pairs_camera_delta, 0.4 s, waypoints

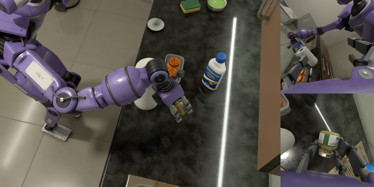R 151 61 1213, 38 55 74, 50 55 -67, 59. L -175 -483 1332, -26 93 -26, -94 -18 31, 128. Camera 1242, 4 -51 -86

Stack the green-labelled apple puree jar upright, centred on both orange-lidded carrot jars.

R: position x=+51 y=-71 z=-7 rotation rx=-13.1 ry=-7.1 rz=-20.1 grip=-12 | L: position x=+0 y=+0 z=+0
